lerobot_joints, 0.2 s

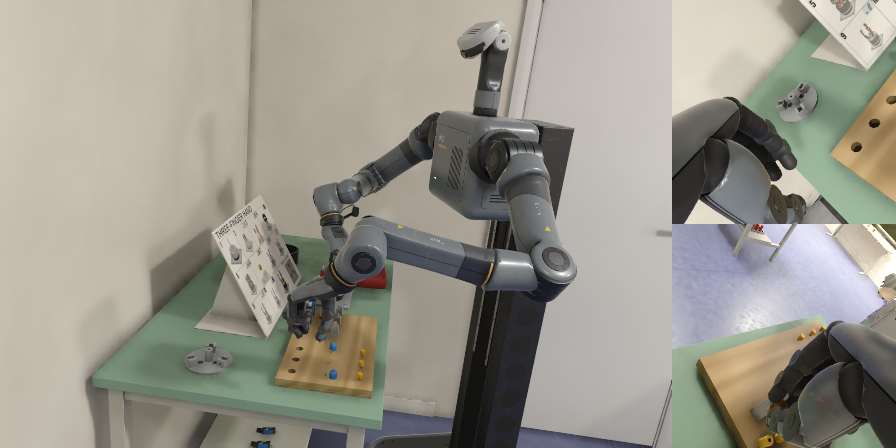R joints 27 46 -52 123 72 -65 -38, 385 -12 129, 0 2 -100, -21 98 2, 2, tips 17 37 123, 24 56 124, 6 53 124, -13 42 57. L joints 1 54 0 108 70 -66 -23, 528 376 172, 0 0 -100, -81 59 0, 23, tips 16 -27 124, 25 -67 125, 6 -66 125, -13 -40 67. Torso joints 759. Base. Camera 691 1313 679, -20 -94 -29, -98 18 8
{"right_j1.pos": 27.4, "right_j2.pos": 46.0, "right_j3.pos": -52.2, "right_j4.pos": 123.5, "right_j5.pos": 71.9, "right_j6.pos": -65.1, "right_j7.pos": -38.1, "right_grip.pos": 2, "right_thumb_x.pos": 16.8, "right_thumb_y.pos": 36.7, "right_thumb_z.pos": 122.8, "right_index_x.pos": 24.3, "right_index_y.pos": 56.3, "right_index_z.pos": 124.1, "right_middle_x.pos": 5.6, "right_middle_y.pos": 53.4, "right_middle_z.pos": 123.7, "right_ring_x.pos": -13.5, "right_ring_y.pos": 41.9, "right_ring_z.pos": 57.0, "left_j1.pos": 0.7, "left_j2.pos": 54.2, "left_j3.pos": -0.1, "left_j4.pos": 107.7, "left_j5.pos": 69.6, "left_j6.pos": -66.5, "left_j7.pos": -23.1, "left_grip.pos": 24, "left_thumb_x.pos": 16.4, "left_thumb_y.pos": -27.1, "left_thumb_z.pos": 123.6, "left_index_x.pos": 25.3, "left_index_y.pos": -66.7, "left_index_z.pos": 124.6, "left_middle_x.pos": 5.6, "left_middle_y.pos": -66.5, "left_middle_z.pos": 124.5, "left_ring_x.pos": -13.1, "left_ring_y.pos": -40.3, "left_ring_z.pos": 66.8, "t1.pos": 759.3, "forward.pos": 0.0, "left.pos": 0.0, "turn_left.pos": 0.0}

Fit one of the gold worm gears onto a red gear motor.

{"right_j1.pos": 21.8, "right_j2.pos": 54.7, "right_j3.pos": -45.1, "right_j4.pos": 128.7, "right_j5.pos": 74.2, "right_j6.pos": -62.2, "right_j7.pos": -35.4, "right_grip.pos": 0, "right_thumb_x.pos": 17.8, "right_thumb_y.pos": 46.5, "right_thumb_z.pos": 119.8, "right_index_x.pos": 24.4, "right_index_y.pos": 50.6, "right_index_z.pos": 122.2, "right_middle_x.pos": 5.6, "right_middle_y.pos": 48.9, "right_middle_z.pos": 121.3, "right_ring_x.pos": -13.2, "right_ring_y.pos": 41.1, "right_ring_z.pos": 57.7, "left_j1.pos": 0.7, "left_j2.pos": 54.2, "left_j3.pos": -0.1, "left_j4.pos": 107.8, "left_j5.pos": 69.5, "left_j6.pos": -66.5, "left_j7.pos": -23.0, "left_grip.pos": 24, "left_thumb_x.pos": 16.5, "left_thumb_y.pos": -26.7, "left_thumb_z.pos": 123.6, "left_index_x.pos": 25.4, "left_index_y.pos": -66.8, "left_index_z.pos": 124.6, "left_middle_x.pos": 5.6, "left_middle_y.pos": -66.5, "left_middle_z.pos": 124.5, "left_ring_x.pos": -13.2, "left_ring_y.pos": -40.2, "left_ring_z.pos": 66.0, "t1.pos": 759.3, "forward.pos": 0.0, "left.pos": 0.0, "turn_left.pos": 0.0}
